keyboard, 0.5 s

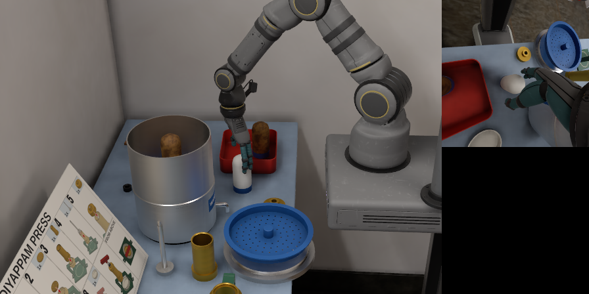R -3 923 1485, -22 85 48, 36 53 -77, 73, tips 12 27 105, 21 112 91, 3 114 97. Base. Camera 1780, -3 53 85, 100 5 0

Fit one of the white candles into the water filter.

> f37 s1 thumb 0 -1 0
